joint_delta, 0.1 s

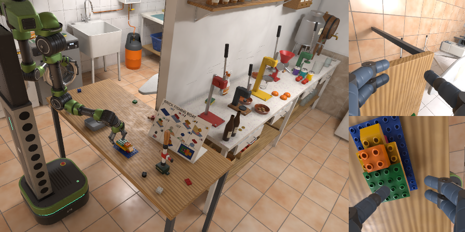R joints 67 -5 101 36 -77 116, 288 -553 77, 0 0 -100, -100 10 0, 51, tips 0 -34 146, 12 34 146, -12 34 146. L joints 45 -8 99 75 -52 107, 508 419 141, 62 -15 -77, 78 1 62, 51, tips 0 35 145, 12 -34 147, -12 -34 146. Torso joints 816. Base. Camera -485 -1644 1259, 63 52 -58, 69 -71 12

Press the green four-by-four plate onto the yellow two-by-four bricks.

R499501499498501501501t500499500i500500500m500501500 L499500499500501499499t500500500i500500500m500500500 B500500500
